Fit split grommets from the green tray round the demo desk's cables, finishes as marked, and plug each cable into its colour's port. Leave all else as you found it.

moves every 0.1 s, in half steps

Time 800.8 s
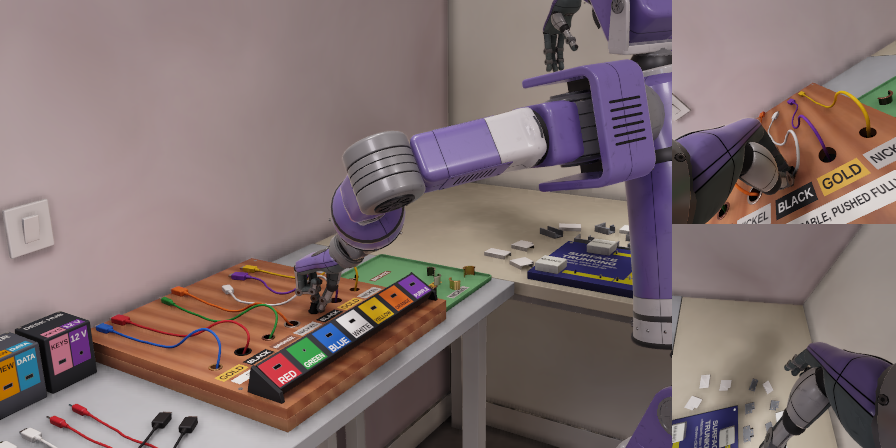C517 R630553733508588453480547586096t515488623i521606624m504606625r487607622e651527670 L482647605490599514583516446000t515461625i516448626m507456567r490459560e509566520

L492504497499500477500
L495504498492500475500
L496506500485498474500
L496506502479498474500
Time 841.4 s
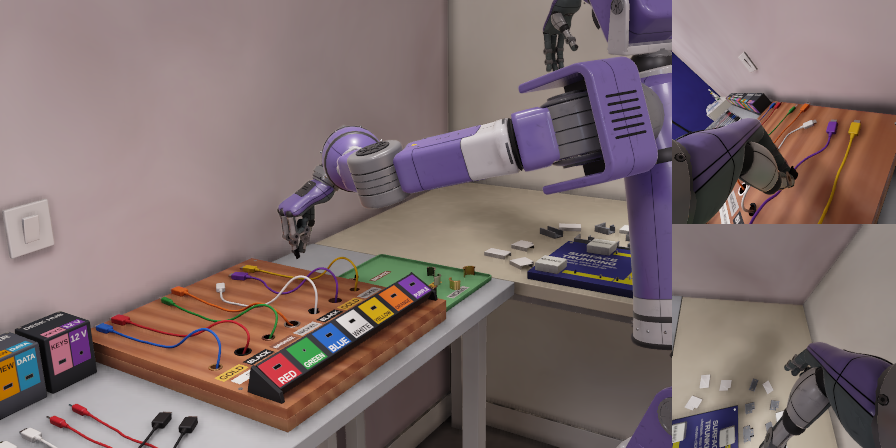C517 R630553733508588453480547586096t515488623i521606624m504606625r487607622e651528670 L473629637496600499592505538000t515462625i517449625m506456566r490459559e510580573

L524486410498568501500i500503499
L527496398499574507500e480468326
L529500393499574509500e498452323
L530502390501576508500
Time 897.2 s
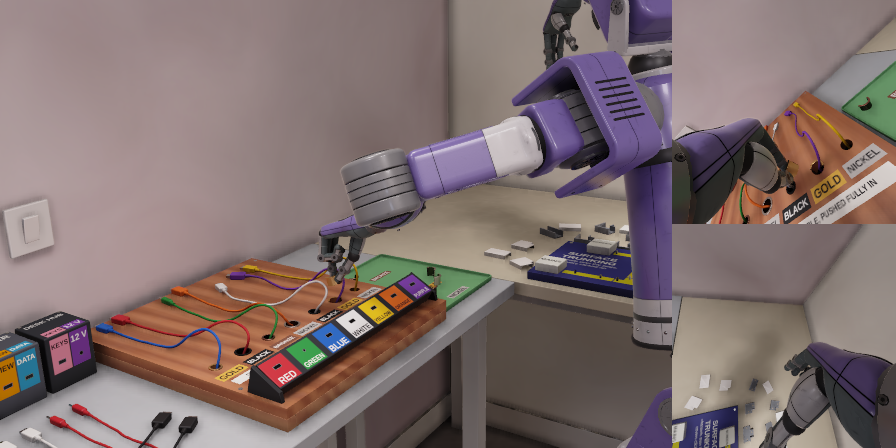C517 R630553733508588453480547586096t515488623i521606624m504606625r487607622e652528671 L491635610476597498579518441000t515459624i517446626m506456567r490459559e508572524

L512472514496494500500
L527470530491486499500
L546482548490480502500
L560498562492478508500e493546620
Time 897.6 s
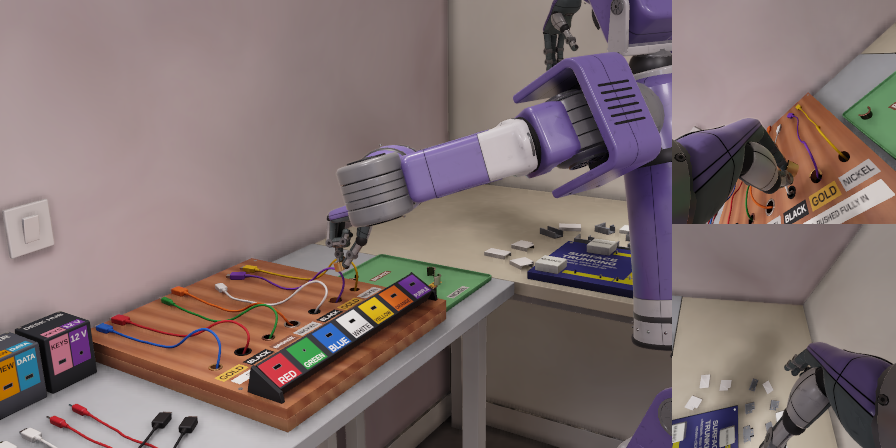C517 R630553733508588453480547586096t515488623i521606624m504606625r487607622e652528671 L497630615477597491583516447000t515459624i517446626m506456567r490459559e506576534

L567506568491478510500
L567506568492478512500
L561508559493480509500
L556508557492482508500e520486622
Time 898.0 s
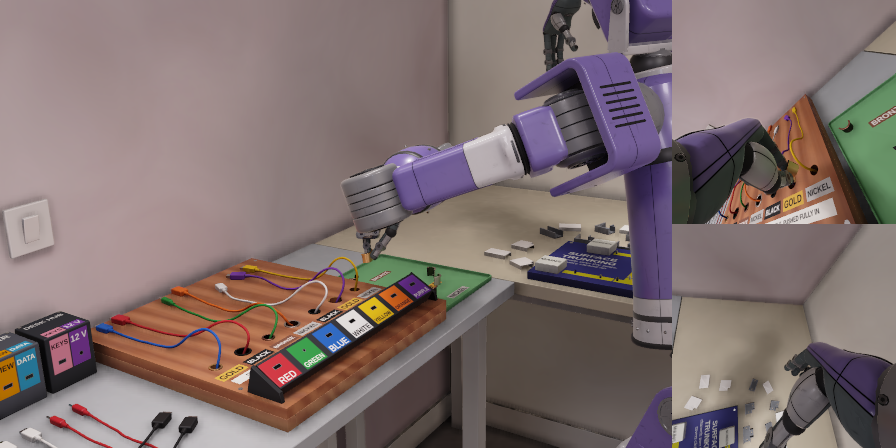C517 R630553733509588453480547586096t515488623i521606624m504606625r487607622e652528671 L511631629472594482590519460000t515459624i517446626m506456567r490459559e509586562

L559508558492482508500e519424639
L555504560490480508500e537408643
L558506563490478508500e560430635
L560510562490480508500e575460618
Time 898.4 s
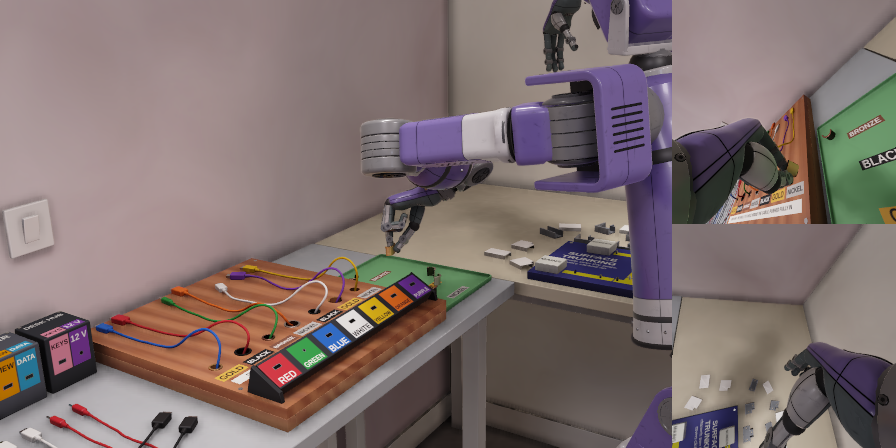C517 R630553733508588453480547586096t515488623i521606624m504606625r487607622e652528670 L523632642469591471593523473000t515459624i517446626m506456567r490459559e518571592

L548522547493484505500e568484587
L529534529496492502500e550496553
L513546512498496501500e531504528
L503548503e519512516
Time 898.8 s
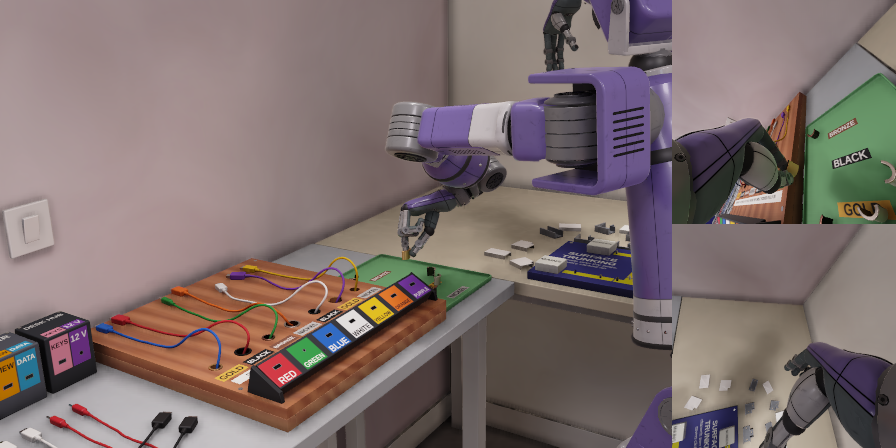C517 R630553733508588453480547586096t515488623i521606624m504606625r487607622e652528670 L530639648469588465595525479000t515459624i517446626m506456567r490459559e529569606

L501548502e512520508
L500544500e510524502
L502544499
L500538500
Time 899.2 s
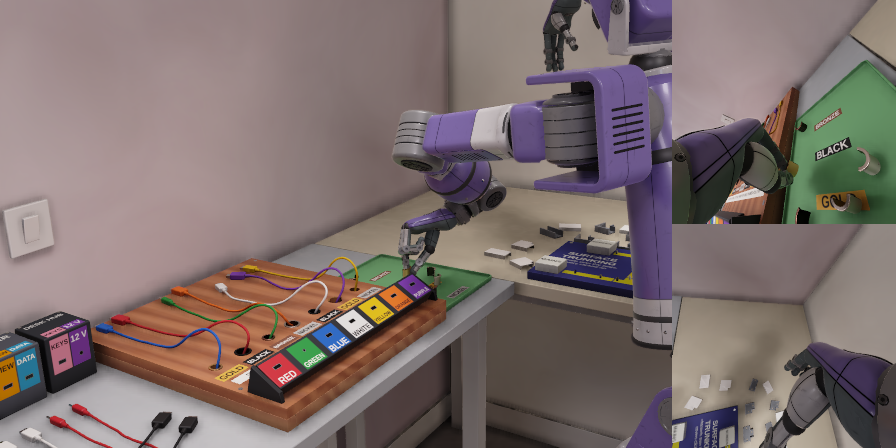C517 R630553733508588453480547586096t515488623i521606624m504606625r487607622e652528670 L530649648469588465595525480000t515459624i517446626m506456567r490459559e532574607

L500534500
L500522500
L500510500
L500504500
